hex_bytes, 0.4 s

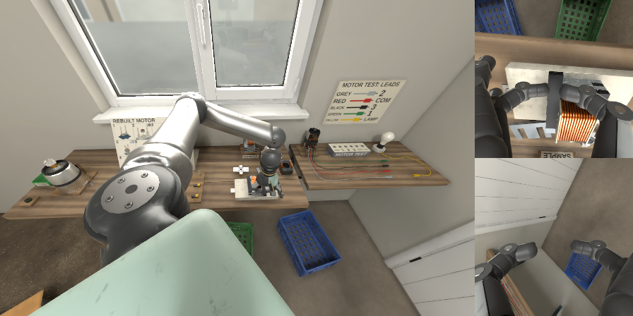R 641 534 -151, 63 76 14, -63 61 -49, 38, tips 0 -29 129, 23 103 129, 0 27 131, -23 103 129. L 125 629 428, 1 100 1, -100 1 -4, 10, tips 0 15 128, 23 -77 145, 0 -13 130, -23 -78 145. Base. Head 52 43. Camera 685, 0 69 73, 100 0 0

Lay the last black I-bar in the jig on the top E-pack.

800800800800800800B2E800800800800800800800800800800800800800800800800800800D4380088C81180080080080075C82C800800800800800800800800
